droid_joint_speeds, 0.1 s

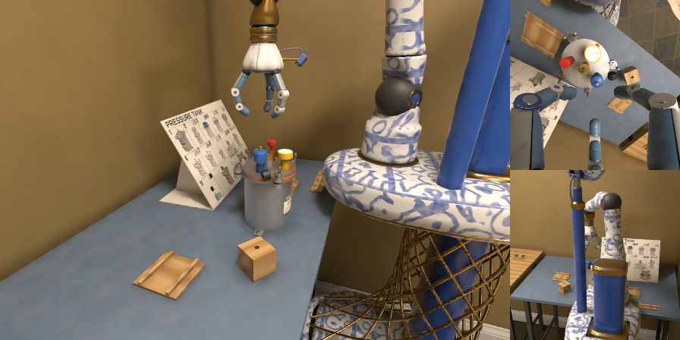R joints -44 4 -11 111 1 65 -58, 368 203 319, 0 0 -100, -1 100 0, 61, tips 0 -38 140, 34 20 141, -34 19 141. Torso joints 581. Base. Camera 158 861 453, 30 -87 -38, -94 -33 0

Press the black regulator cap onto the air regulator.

[0.02, -0.08, 0.00, -0.12, -0.01, 0.19, -0.01, 0.44, 0.000, 0.000, 0.000, 0.002, 0.000, -0.009, 0.000, 0.000, 0.000, 0.000, 0.000, 0.000, 0.00]
